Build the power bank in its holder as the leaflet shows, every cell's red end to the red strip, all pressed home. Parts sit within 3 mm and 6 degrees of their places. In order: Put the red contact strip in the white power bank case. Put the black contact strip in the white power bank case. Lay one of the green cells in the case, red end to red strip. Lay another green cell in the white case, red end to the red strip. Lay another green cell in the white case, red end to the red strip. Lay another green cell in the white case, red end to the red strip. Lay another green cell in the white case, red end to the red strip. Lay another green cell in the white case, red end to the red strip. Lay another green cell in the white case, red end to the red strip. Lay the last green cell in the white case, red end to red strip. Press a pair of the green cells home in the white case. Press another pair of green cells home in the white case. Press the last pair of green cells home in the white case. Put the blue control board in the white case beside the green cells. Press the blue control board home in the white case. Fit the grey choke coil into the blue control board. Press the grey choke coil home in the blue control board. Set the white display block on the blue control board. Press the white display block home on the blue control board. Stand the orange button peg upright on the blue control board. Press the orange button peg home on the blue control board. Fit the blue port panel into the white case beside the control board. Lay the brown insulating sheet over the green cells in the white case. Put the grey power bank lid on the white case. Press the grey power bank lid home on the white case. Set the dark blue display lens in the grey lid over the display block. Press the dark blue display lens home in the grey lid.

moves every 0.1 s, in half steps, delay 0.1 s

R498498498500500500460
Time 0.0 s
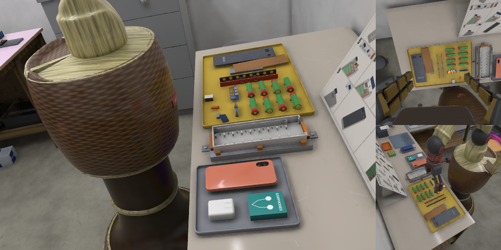C535 R534564492500600500487500401132e455428474

R493516495500500500460
R486548493500498500460
R481582490
R479604488500496500500
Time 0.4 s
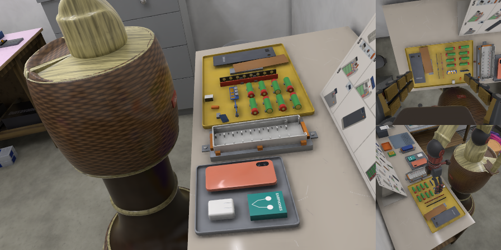C535 R532574491499600500488500401127e460430475

R475618487502494498460
R471622488502494498460
R470620486500494498460
R472618486500494498460
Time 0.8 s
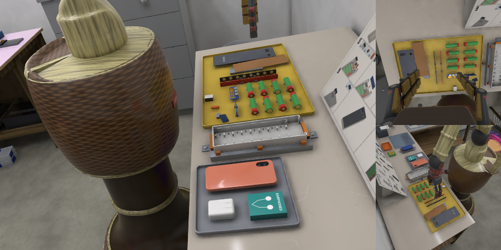C535 R527600489499600500492500400092e476440478

R475608487502494498460
R479594490502496498460
R484574491500498498460
R484556493500500498460
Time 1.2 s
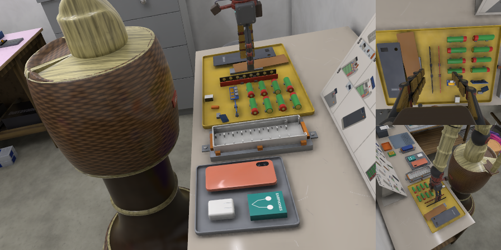C535 R523621487499600500495500400068e489453480

R491532496502500498460
R495510497502500500460
R497498497500500500465
R498496498
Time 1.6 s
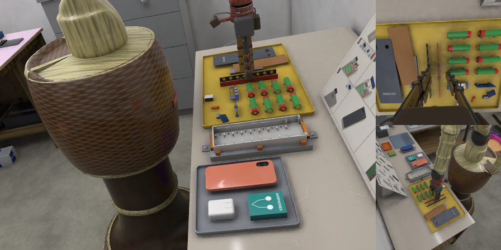C535 R522626486499600500495500400032e492456480

hold
hold
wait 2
R497494497
hold
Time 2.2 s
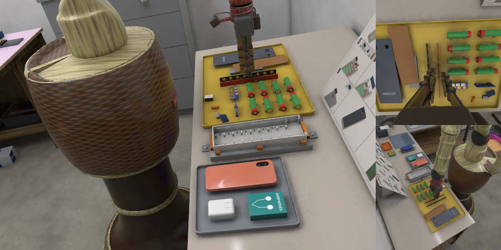C535 R522626486499600500495500400015e492456480

hold
hold
R500510498
R500522498
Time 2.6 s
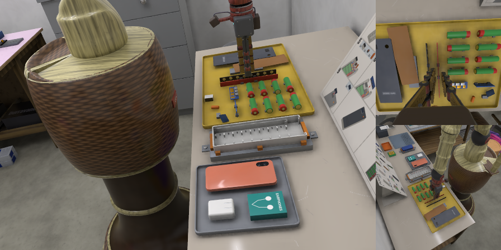C535 R522626486500600500495500400015e493457480

R497522497
R498514498
R498508498
R498504498
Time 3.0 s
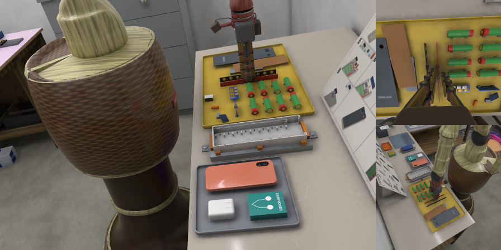C535 R522630486499600500495500400015e495460481

R498500498
hold
R498498498500500500485
hold
hold
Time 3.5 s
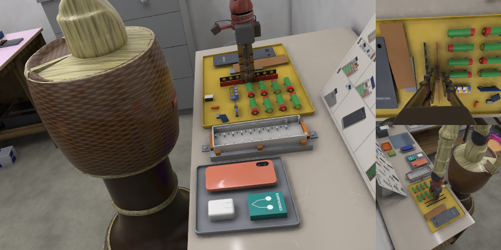C535 R521631486499600500495500400015e496460481

hold
hold
hold
hold
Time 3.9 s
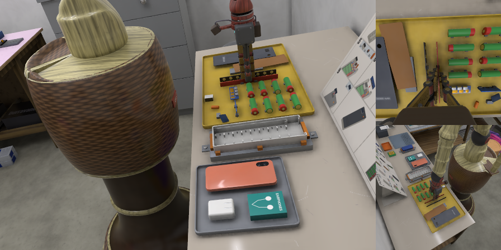C535 R522631486499600500495500400002e496460481

R500496498
hold
hold
hold
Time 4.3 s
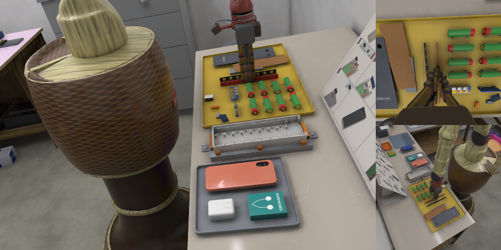C535 R522631486499600500495500400001e496460481

hold
R498494498
R498488498
R498480498
R498470498
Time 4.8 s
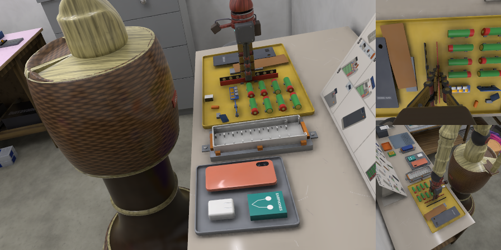C535 R522629486499600500495500400001e494459481

R497450497
R497432488
R492436446
R486454403
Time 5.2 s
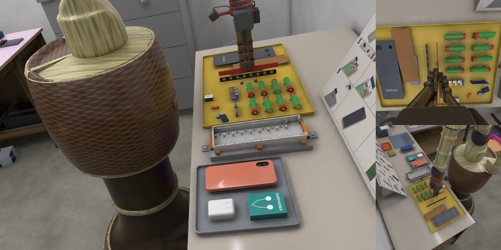C535 R521617482500600500495500400001e486450476

R484478375498502500500
R482494367
R482500367
R480500369494500501500
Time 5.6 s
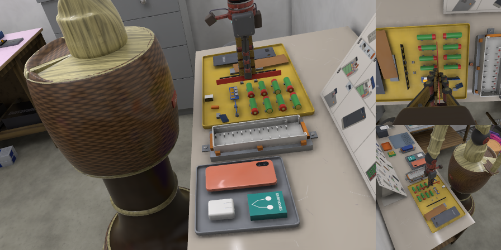C535 R518615455500600501494501400001e483447459

R480500367
R480500367494500501500
R482500367
R483500371494500501500
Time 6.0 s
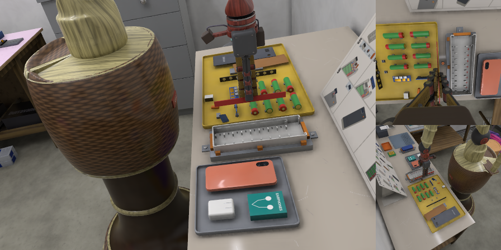C535 R514615427499600499494499400001e480448442

R484506385
R486510405
R489518433
R492522457
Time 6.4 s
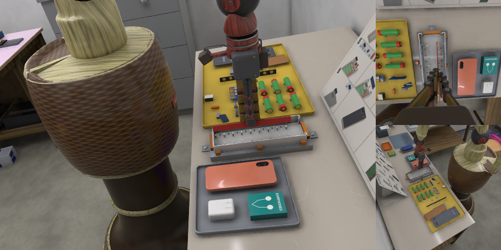C535 R512618407499600498494498400001e479451430

R496516481
hold
hold
hold
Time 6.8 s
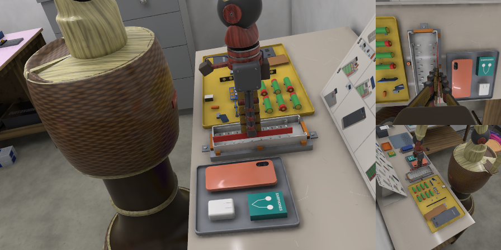C535 R511620404499600497494497400001e480453428

R498498500
hold
R498498502
hold
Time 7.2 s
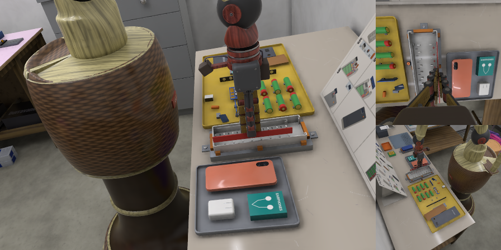C535 R511620404499600497494497400001e480453428

R498498502
hold
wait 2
R499502506500500498500
R500508510499500496500
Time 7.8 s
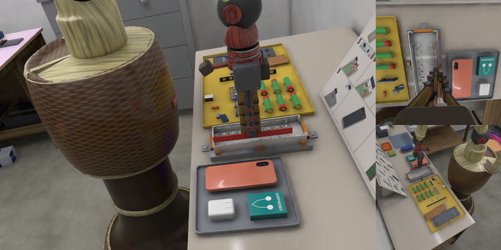C535 R511620404499600497494497400001e480454428

R500512510
R499510504
R496506501
R492502502
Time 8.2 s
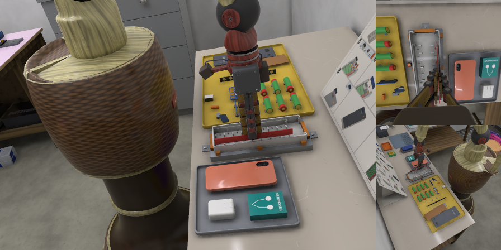C535 R512623405500600496494496400001e482456427

R494502501
R496504501
R500502498
R499500496
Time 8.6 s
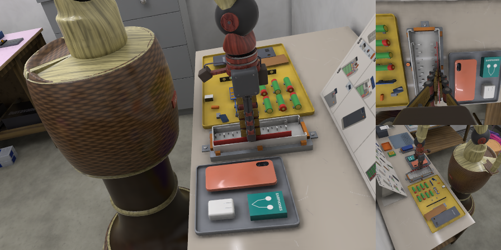C535 R511624405500600496494496400001e482456427

R499498496
R500498498
R498498500
R498498502
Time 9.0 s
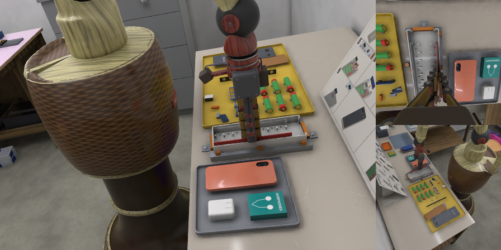C535 R511625405500600497495497400001e482457426

hold
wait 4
R498496502
hold
hold
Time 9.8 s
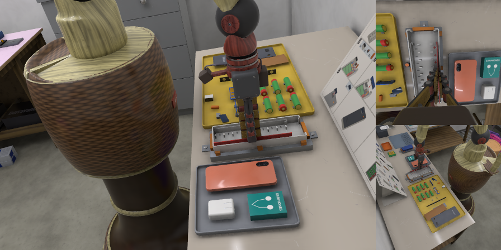C535 R511625405500600496494496400001e482457427

R498496502
hold
R498496502500500500510
R498498502500500500503
R498496502
R498490502
R499480504500500500510
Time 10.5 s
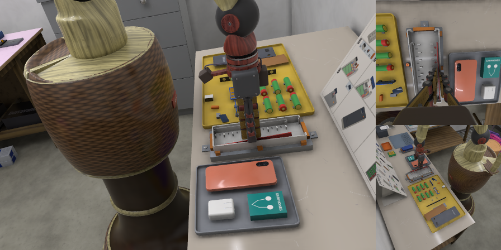C535 R511624405500600496494496400012e482456427

R501466524
R504458552
R508466590
R511482621
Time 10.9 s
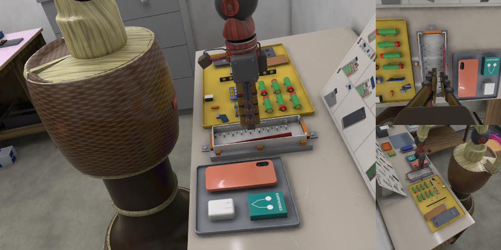C535 R512617416500600496494496400008e479450436

R514494634502500502500
R517500636504500499500
R514502634
R512500635506500501500
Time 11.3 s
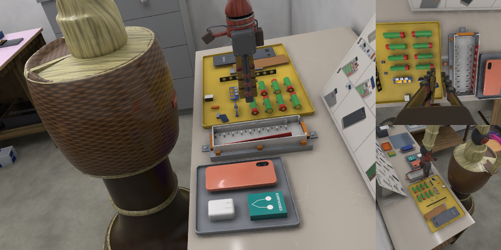C535 R516617444500600496494496400015e482449454

R512500635
R512500635
R514502634506500499500
R513504630
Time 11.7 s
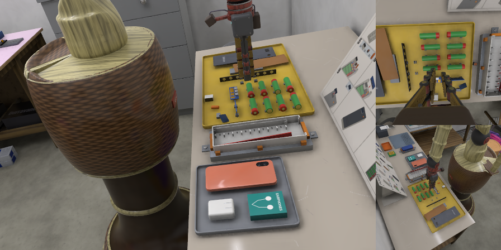C535 R519617473500600498494498400015e484449472

R512510616
R510516596
R506528562
R501534531504500501500
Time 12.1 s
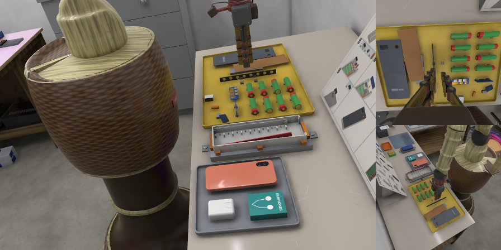C535 R522622493500600498494498400015e487454485

R500522508
R500506500
hold
hold
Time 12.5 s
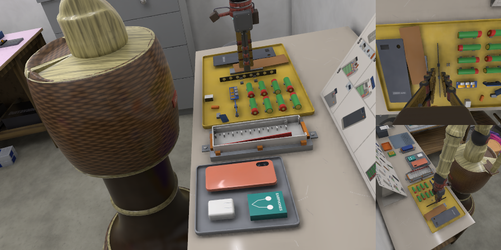C535 R522625494499600500494500400015e490456486

hold
hold
R499498496
hold
hold
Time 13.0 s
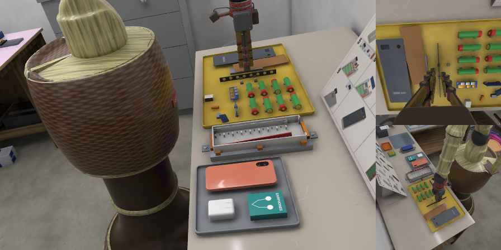C535 R522625494499600500494500400015e490456485

hold
R497512497
R497524497
R497524497500498500500
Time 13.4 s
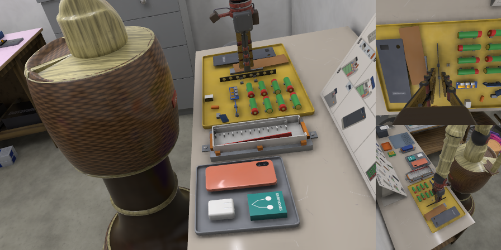C535 R522627494499600500494500400015e492459486

R500514498
R498508498
R498504498
hold
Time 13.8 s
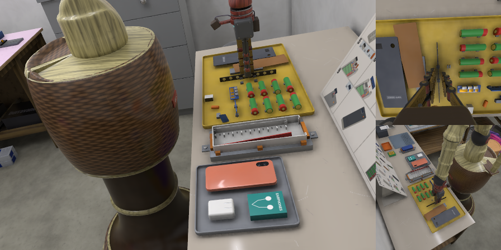C535 R522631494499600500495500400015e494461486

hold
R498498498502500498485
hold
R498496498500500500500
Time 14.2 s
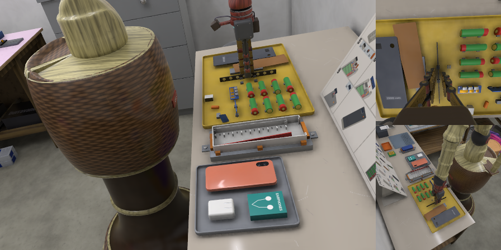C535 R522631494500600500495500400015e494461486

R500496498
hold
hold
hold
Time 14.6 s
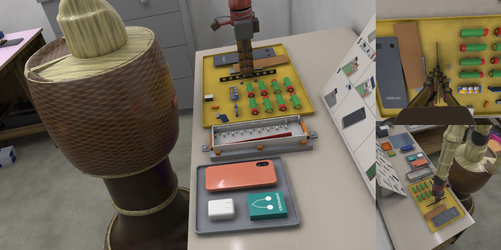C535 R522631494500600500495500400002e494461486

hold
hold
hold
hold
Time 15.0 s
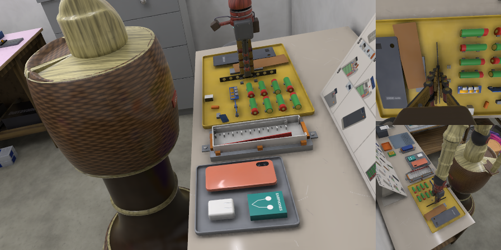C535 R522631494500600500495500400001e494461486

hold
R498494498
R498488498
R498480498
R498470498
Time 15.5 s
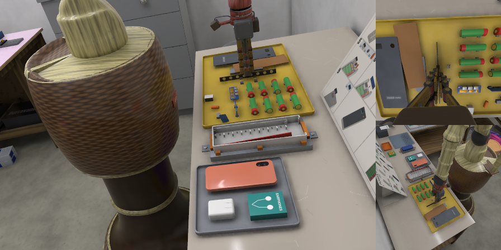C535 R522630494500600500495500400001e492460486

R497446495
R496428484
R492436440
R486458392
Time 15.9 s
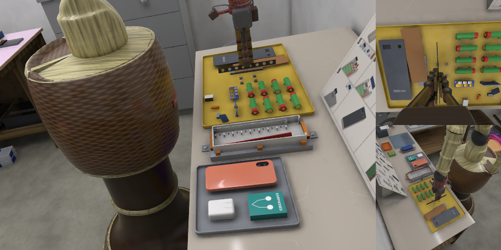C535 R522618491501600500495500400001e484450480

R483480364502502502500
R482494358
R480500361500500500500
R478500361
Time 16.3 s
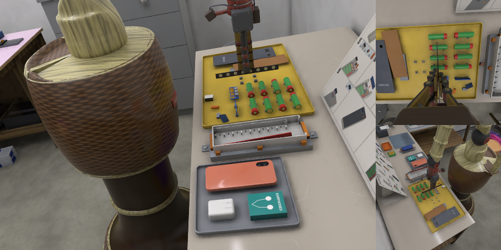C535 R518615464500600503494503400001e481448461

R478500361498500500500
R479502363498500500500
R482506375498500500500
R484510393
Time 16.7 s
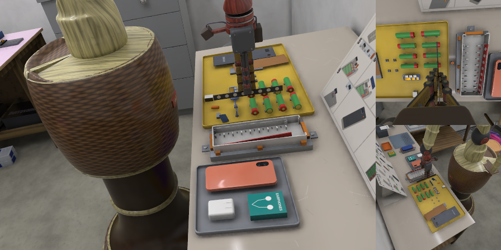C535 R514616435500600504495504400001e478449444

R486518423
R491524451
R495516477
hold
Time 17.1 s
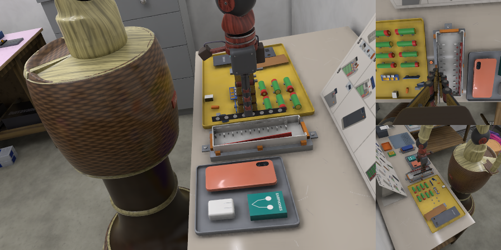C535 R512620421500600504495504400001e479453436

hold
R498498502
hold
hold
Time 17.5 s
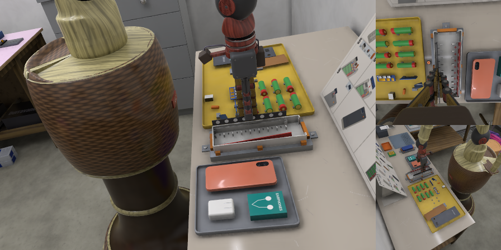C535 R512620421500600503495503400001e479453436

hold
hold
hold
R499504504502500500500
R499510506
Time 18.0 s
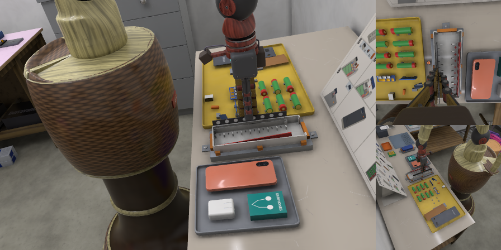C535 R512621421500600504495504400001e480453436

R499512504
R500510500
R498506500
R494502501
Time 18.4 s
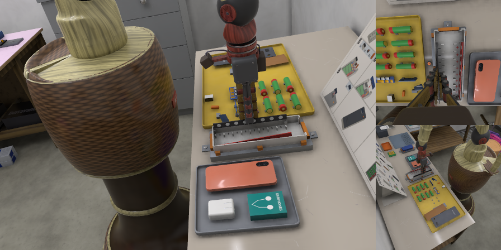C535 R512623421500600504495504400001e482455435

R494502501
R498504500
R499504504
R499500506
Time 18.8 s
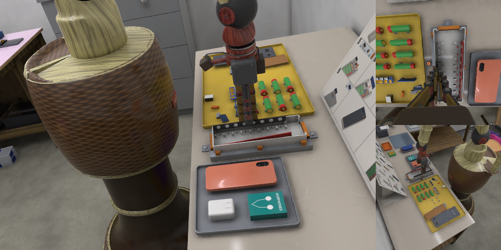C535 R512624421500600504495504400001e482456435

R497500507
R499500504
hold
R498500500
